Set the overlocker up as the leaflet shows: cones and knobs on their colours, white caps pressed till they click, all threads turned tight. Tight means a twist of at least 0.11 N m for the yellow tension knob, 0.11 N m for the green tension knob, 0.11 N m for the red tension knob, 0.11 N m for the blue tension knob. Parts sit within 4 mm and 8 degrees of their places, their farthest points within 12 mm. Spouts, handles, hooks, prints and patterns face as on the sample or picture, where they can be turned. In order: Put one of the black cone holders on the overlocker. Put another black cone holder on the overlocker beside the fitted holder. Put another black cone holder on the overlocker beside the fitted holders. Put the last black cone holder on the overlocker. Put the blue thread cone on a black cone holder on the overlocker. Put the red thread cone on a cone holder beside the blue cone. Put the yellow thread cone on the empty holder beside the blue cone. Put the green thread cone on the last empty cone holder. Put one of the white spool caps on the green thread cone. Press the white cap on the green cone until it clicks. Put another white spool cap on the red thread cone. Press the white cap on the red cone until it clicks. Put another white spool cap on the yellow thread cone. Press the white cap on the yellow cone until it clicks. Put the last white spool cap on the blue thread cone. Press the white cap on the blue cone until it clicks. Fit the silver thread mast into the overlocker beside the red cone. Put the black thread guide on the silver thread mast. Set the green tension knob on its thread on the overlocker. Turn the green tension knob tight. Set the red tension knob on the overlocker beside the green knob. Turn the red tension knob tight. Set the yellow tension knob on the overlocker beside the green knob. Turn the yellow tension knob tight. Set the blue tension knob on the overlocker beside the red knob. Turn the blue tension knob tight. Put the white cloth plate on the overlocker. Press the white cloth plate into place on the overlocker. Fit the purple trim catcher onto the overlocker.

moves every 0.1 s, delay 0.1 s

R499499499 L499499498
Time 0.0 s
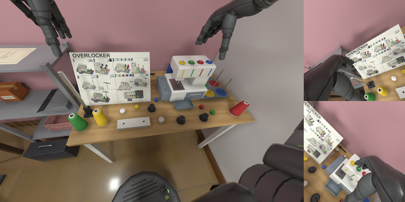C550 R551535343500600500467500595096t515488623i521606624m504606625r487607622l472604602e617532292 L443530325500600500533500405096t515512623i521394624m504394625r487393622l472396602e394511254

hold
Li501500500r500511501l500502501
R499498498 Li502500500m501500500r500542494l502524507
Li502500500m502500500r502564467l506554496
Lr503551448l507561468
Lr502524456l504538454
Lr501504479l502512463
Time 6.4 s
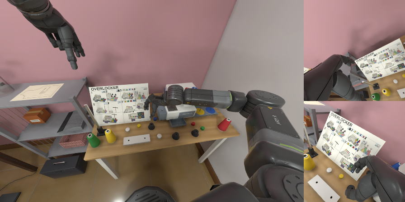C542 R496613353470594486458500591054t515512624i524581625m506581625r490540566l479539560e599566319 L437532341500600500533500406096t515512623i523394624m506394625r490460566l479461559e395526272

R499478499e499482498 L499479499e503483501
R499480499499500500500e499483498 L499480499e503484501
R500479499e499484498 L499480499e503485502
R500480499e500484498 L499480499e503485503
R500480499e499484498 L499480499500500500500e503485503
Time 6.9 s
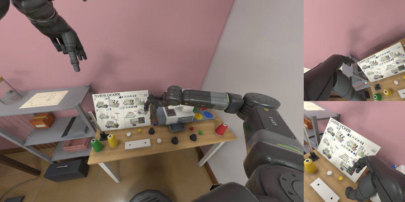C541 R495614356470594485458501591054t515512624i524581625m506581625r490540566l479539560e597568320 L435533345500600500533500406096t515512623i523394624m506394625r490460566l479461559e395528276

R499480499e499485498 L500480499e503486504
R499481499e499485498 L499481499e503487504
R500484499e499486498 L499484499e502489504
R500488498e500492498 L500489499e502494505
R499493498e499499499 L500494498e503501506
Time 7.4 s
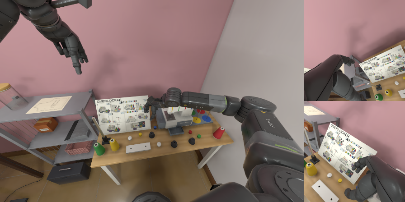C540 R495616358470594485458501591054t515512624i524581625m506581625r490540566l479539560e596572320 L435535346500600500533500406096t515512623i523394624m506394625r490460566l479461559e396533278

hold
hold
L499497498500500500500
hold
R500498499
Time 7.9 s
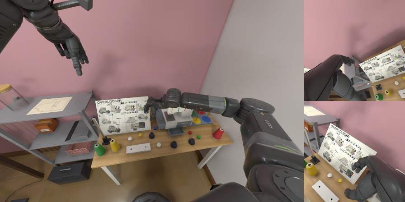C540 R495617357470594485458501591054t515512624i524581625m506581625r490540566l479539560e596572320 L435536346500600500533500406096t515512623i523394624m506394625r490460566l479461559e397535279

B502499501
B509495503
B518491506
B526487510
B534483513
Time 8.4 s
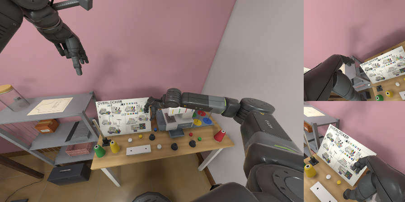C540 R495616358470594486458500591054t515512624i524581625m506581625r490540566l479539560e596572320 L435535346500600501533500406096t515512623i523394624m506394625r490460566l479461559e397535280

B541479515
B548476516
B552474518
B555472520
B557471521
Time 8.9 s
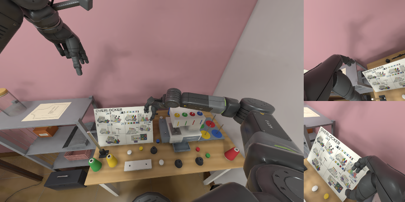C540 R495617358470594485458501591054t515512624i524581625m506581625r490540566l479539560e596572316 L435536346500600500533500406096t515512623i523394624m506394625r490460566l479461559e396535277

B559471521
B557472521
B556472520
B552474519
B547476517
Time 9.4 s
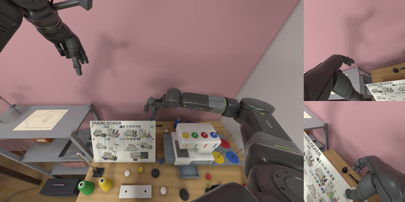C540 R495617357470594485458501591054t515512624i524581625m506581625r490540566l479539560e596572316 L435536346500600500533500406096t515512623i523394624m506394625r490460566l479461559e396534276

B541479515
B535482513
B528486510
B519490507
B510495504
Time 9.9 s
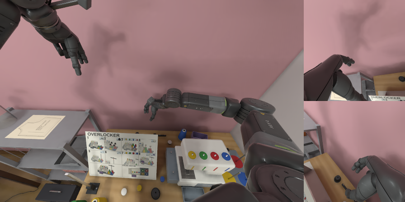C540 R495617356470594485458501591054t515512624i524581625m506581625r490540566l479539560e596572318 L435536345500600500533500406096t515512623i523394624m506394625r490460566l479461559e396534277

hold
hold
hold
hold
hold
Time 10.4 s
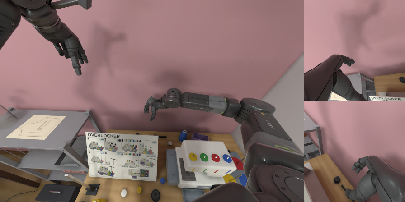C540 R495616357470594486458500591054t515512624i524581625m506581625r490540566l479539560e597572321 L435535346500600500533500406096t515512623i523394624m506394625r490460566l479461559e396534280

hold
hold
hold
hold
Re500496501 L499499498
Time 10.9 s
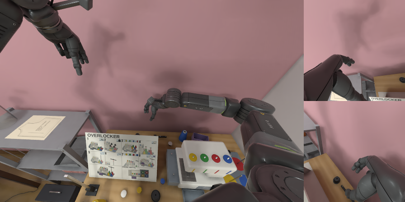C540 R495617357470594485458501591054t515512624i524581625m506581625r490540566l479539560e596572320 L435536346500600500533500406096t515512623i523394624m506394625r490460566l479461559e397534279

R499499499e500488503
Re500481504
Re500477504
Re498478504
Re499480503
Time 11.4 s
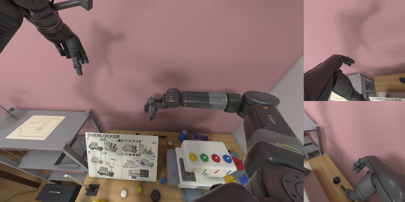C540 R495617357470594485458501591054t515512624i524581625m506581625r490540566l479539560e596565321 L435536346500600500533500406096t515512623i523394624m506394625r490460566l479461559e397535279

Re498479503
Re496479504
Re495478503
hold
hold
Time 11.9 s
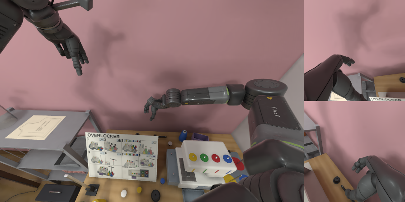C540 R495616358470594485458501591054t515512624i524581625m506581625r490540566l479539560e595553323 L435536346500600500533500406096t515512623i523394624m506394625r490460566l479461559e397535279

hold
hold
R496509500
R491520502499500501500
R486532504499499503500e484515509
R482542505499499503500
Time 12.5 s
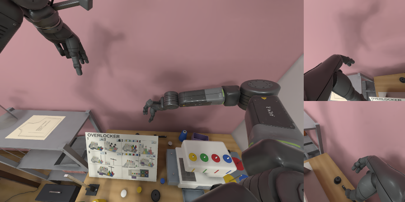C540 R492623359469594484458501591054t515512624i524581625m506581625r490540566l479539560e592555324 L435536346500600500533500406096t515512623i523394624m506394625r490460566l479461559e397535279

R481547506499499503500
R481548506499499503500
R481547506499499504500
R480547506499500504500
R480548506500500503500
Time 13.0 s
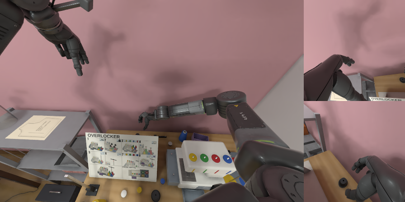C540 R482649362464591481455501589054t515512624i524581625m506581625r490540566l479539560e581570329 L435536346500600500533500406096t515512623i523394624m506394625r490460566l479461559e397535279

R480548506500499503500
R481547506499499503500
R483544506499500503500 L500499498
R487535504
R493524502500500502500
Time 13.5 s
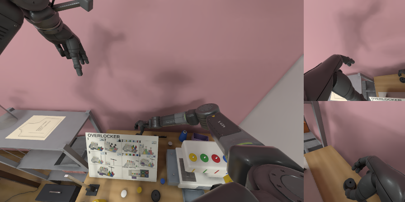C540 R472675365459589478454501589054t515512624i524581625m506581625r490540567l479539560e564587328 L435536346500600500533500406096t515512623i523394624m506394625r490460566l479461559e397535279

R498512501501500501500
hold
hold
hold
R500504500t500503500i500497500m500497500 L500509498e495502496
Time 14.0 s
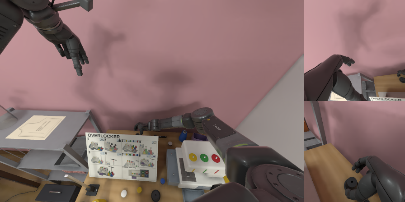C540 R471680366459588479454500589054t515512624i524581625m506581625r490540566l479539560e560592327 L435536346500600500533500406096t515512623i523394624m506394625r490460566l479461559e397535279

R500511500t500505500i500495500m500495500 L499520497e489504492
R499515499t500505500i500495500m500495500 L499533495e484506488
R499515500500501500500t500505500i500495500m500495500 L499542495e483516490
R500514499t500504500i500495500m500495500 L499548494e484524492
R500508499t500504500i500495500m500495500 L500549494
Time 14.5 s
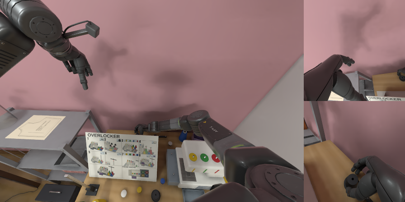C540 R471686366458588479455500589042t515518624i523575625m506575625r490540567l479539560e556595326 L435552345500600500533500406096t515512623i523394624m506394625r490460566l479461559e391538275

R501504499t500504500i500495500m500495500 L500548494
Rt500504500i500495500m500495500 L501549494
Rt500504500i500495500m500495500 L500549494
Rt500499500i500495500m500500499 L500549495
Ri500495500 L500548495
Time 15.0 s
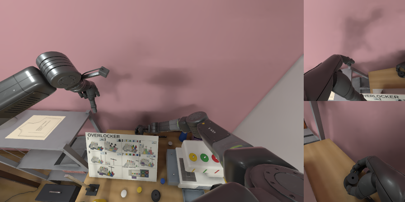C540 R471688367458588479455500589032t515521625i524568626m506569626r490540566l479539560e555597325 L435580342500600500533500406096t515512623i523394624m506394625r490460566l479461559e384554271

Rt500506499i500499499m500497499r500500499 L500545495e495523492
Rt501513498i500498499m500494499r500500497l500500498 L500534496e495514493
R500497499t501512498l501500497 L500523497
R501488499i499496499r500500497 L500512497
R501476499t500511498i499495499m500494498r500500497l501501497
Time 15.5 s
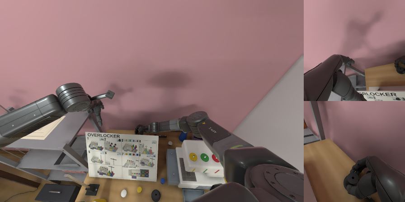C540 R471687366458588479455500589030t516523624i524567625m506569625r490540564l479539558e556596325 L434599340500600500533500406096t515512623i523394624m506394625r490460566l479461559e382564268

R502464495500499500500r500500497e516475510
R503453491500498500500m500493498r500500497l500500498e522467511
R505447489500497500500t501512498r500500497l500500498e525464510
R506447487499497500500t501514497i499494499m500492498l500500498
R506446487499497500500t501515496i499494498r500501497l500501498
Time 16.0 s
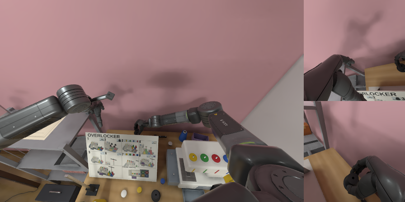C540 R472665363459589478452500588029t515523625i524567625m506568625r490540560l479540554e566585329 L434599340500600500533500406096t515512623i523394624m506394625r490460566l479461559e381564267

R506446486500497500500m499492497l500501498
R506446486500497500500l500501498
R505446487499496500500
R505447487499496500500t501514497r500501499l500501499e513457500
R505449488500497500500e511462499
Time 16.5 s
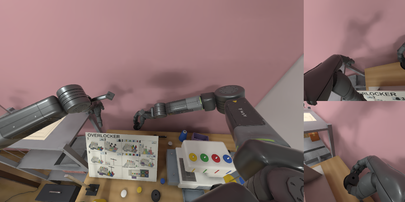C540 R475636356460588475448500585029t515523624i523567625m506568625r490541557l478541551e578565331 L434599340500600500533500406096t515512623i523394624m506394625r490460566l479461559e381564267

R504460490500498500500e508470497
R502472492r499502499e505480498
R501485496499499500500e501490499
hold
R500500499 L500500499
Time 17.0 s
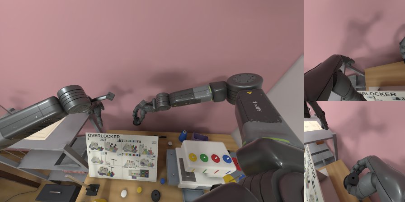C540 R477621353461588474445501584029t515523624i523566625m506568625r490543556l478542551e582552330 L434600340500600500533500406096t515512623i523394624m506394625r490460566l479461559e381565267

hold
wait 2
L500498498
hold
L500498498
hold
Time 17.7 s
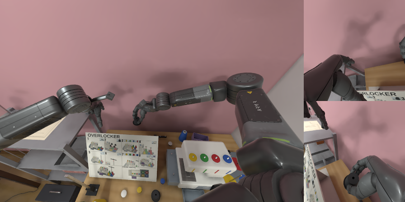C540 R477621353461588474445500584029t515523624i523566625m506568625r490543556l478542551e582551330 L434599340500600500533500406096t515512623i523394624m506394625r490460566l479461559e381564267

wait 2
B500500496
B500499488
B500497479
B500496470
B499496462
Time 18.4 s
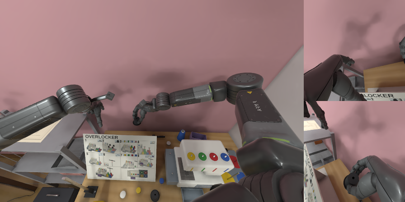C540 R477621353461588474445501584029t515523624i523566625m506568625r490543556l478542551e584551329 L434599340500600500533500406096t515512623i523394624m506394625r490460566l479461559e382564269

B499495455
Rm500491497 B499494448
B500493442
B499492435
B499492430
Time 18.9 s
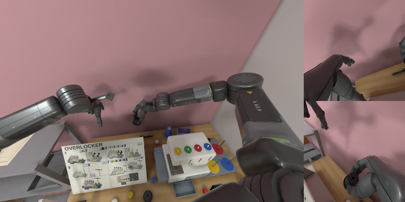C540 R477621353461588474445500584029t515523624i523566625m506568625r490543556l478542551e585551328 L434599340500600500533500406096t515512623i523394624m506394625r490460566l479461559e383564271

B499491426
B499491422
B499491421
B499491420
B498490419
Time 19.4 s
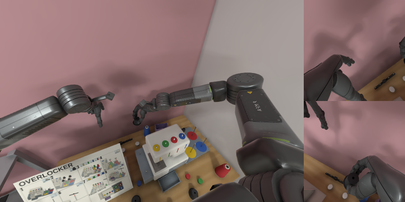C540 R477621353461588474445500584029t515523624i523566625m506568625r490543556l478542551e586551327 L434599340500600500533500406096t515512623i523394624m506394625r490460566l479461559e383564271

B498490419
B499491420
B499491422
B499491426
B499492430
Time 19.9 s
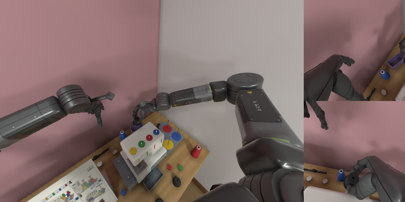C540 R477621353461588474445500584029t515523624i523566625m506568625r490543556l478542551e585551327 L434599340500600500533500406096t515512623i523394624m506394625r490460566l479461559e383564271

B499493435
B499493440
B499493446
B499494454
B500496462
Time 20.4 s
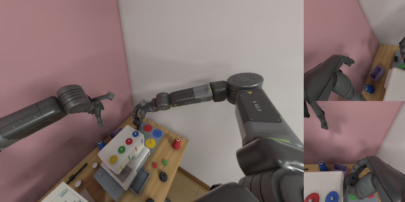C540 R477621353461588474445500584029t515523624i523566625m506568625r490543556l478542551e584551328 L434599340500600500533500406096t515512623i523394624m506394625r490460566l479461559e382564269

B500497469
B500498477
B500498486
hold
hold
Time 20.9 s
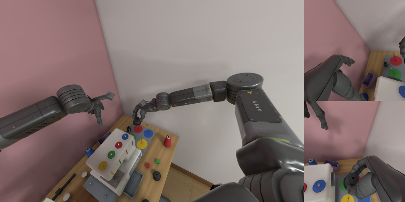C540 R477621353461588474445500584029t515523624i523566625m506568625r490543556l478542551e582551330 L434599340500600500533500406096t515512623i523394624m506394625r490460566l479461559e381564267

hold
R493508501 B500500499
R485518504
R477529508t500514497i499495499m500490496
R470537511
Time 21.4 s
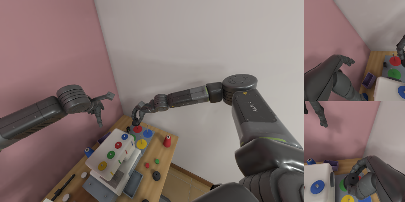C540 R474625354461588474445501584029t515523624i523566625m506568625r490543556l478542551e578554331 L434599340500600500533500406096t515512623i523394624m506394625r490460566l479461559e381564267

R468541511501499500500
R469540510
R479533507
R489524503
R497512501
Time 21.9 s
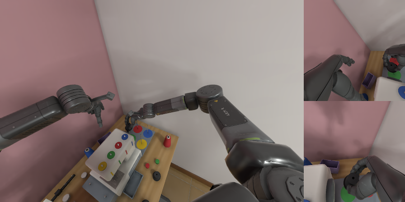C540 R459646359462588473444501583029t515523624i523566625m506568625r490543556l478542551e560568334 L435599340500600500533500406096t515512623i523394624m506394625r490460566l479461559e382564267

R500503499
hold
hold
R500502500501500499500
R500506500502500498500
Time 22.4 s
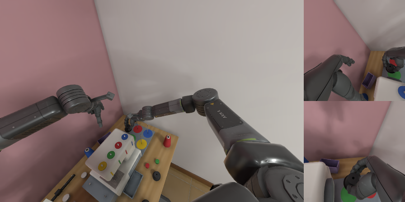C540 R458649360461588474444500583029t515523624i523566625m506568625r490543556l478542551e558571334 L434599340500600500533500406096t515512623i523394624m506394625r490460566l479461559e381564267

R500511499502500497500
R500517499
R500528499501500499500
R501539499
R501544499
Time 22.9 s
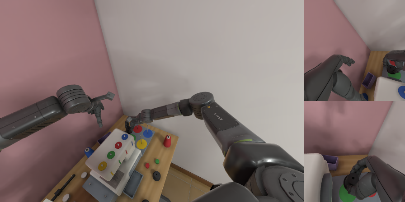C540 R458658360465590476444500583029t515523624i523566625m506568625r490543556l478542551e555577333 L434599340500600500533500406096t515512623i523394624m506394625r490460566l479461559e381564267

R501543499
R500537499
R500529499
R500518500
R501511499
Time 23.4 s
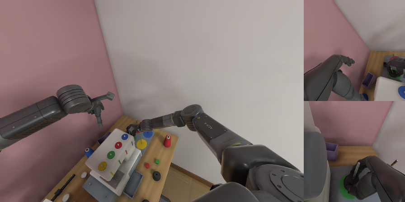C540 R458680360465590476444500583029t515523624i523566625m506568625r490543556l478542551e548590328 L434599340500600500533500406096t515512623i523394624m506394625r490460566l479461559e381564267

R501505499
hold
hold
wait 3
R501499498
hold
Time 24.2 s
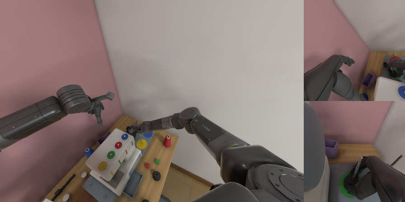C540 R458683360465590476444500583029t515523624i523566625m506567625r490543556l478542551e546592327 L434599340500600500533500406096t515512623i523394624m506394625r490460566l479461559e381564267

hold
R501499499
hold
Rt499511498i500497499m500493497
Rt500504499i500499500m500498499
Rt500499500i500501500m500501500
Rt500499500i500501500m500501500
Rt500498500i500502500m500502500
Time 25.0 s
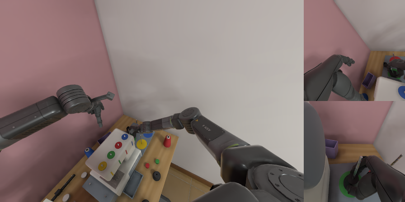C540 R458683360465590476444500583032t515521624i523567625m506569625r490543556l478542551e547593327 L434599340500600500533500406096t515512623i523394624m506394625r490460566l479461559e381564267

Rt500498500i500503500m500502500
Rt500495500i500507500m500506500r500499501l500499501
Rt500491500i500512500m500511500r500499502l500500503
Rt500493500r500498506l500499504
Rr500499504l501498506
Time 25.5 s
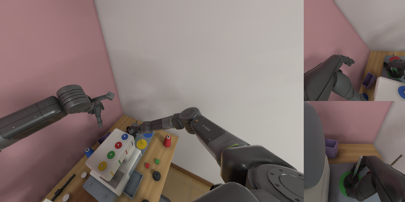C540 R458683360465590476444500583051t515513624i524579625m506579625r490542558l478542553e547593327 L434599340500600500533500406096t515512623i523394624m506394625r490460566l479461559e381564267

Rr501497504
Rr500499505l501499502
R500497499l500500502
R501488499
R501476499
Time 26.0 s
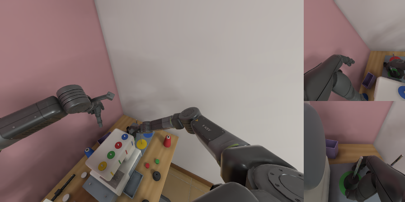C540 R458682360465590476444500583054t515512624i523581625m506581625r490540565l478540558e547592327 L434599340500600500533500406096t515512623i523394624m506394625r490460566l479461559e381564267

R501464499r500500501e511477511
R501458499l501499501
R501454499
R501455497
R505460493500498500500
